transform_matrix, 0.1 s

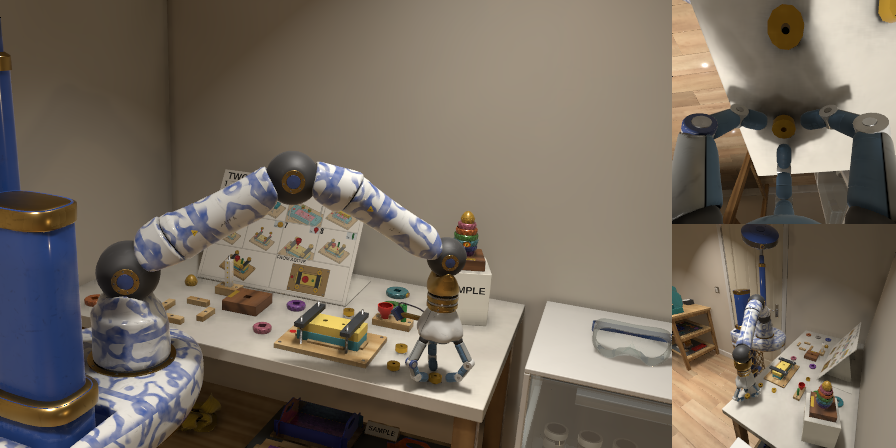R 340 -509 12, -1 0 -100, 81 -59 -1, 41, tips 0 -29 133, 25 14 133, -25 14 132. Base. Camera -926 -797 708, 89 36 -29, 39 -92 4
matrix: 0.589 0.808 -0.006 0.340 0.808 -0.589 0.001 -0.509 -0.003 -0.005 -1.000 0.012; gripper: 0.041; thumb: 0.000 -0.029 0.133; index: 0.025 0.014 0.133; middle: -0.025 0.014 0.132
base: 0.000 0.000 0.000

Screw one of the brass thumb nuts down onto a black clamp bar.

matrix: 0.590 0.808 -0.006 0.340 0.808 -0.590 0.000 -0.509 -0.003 -0.005 -1.000 0.004; middle: -0.024 0.014 0.132
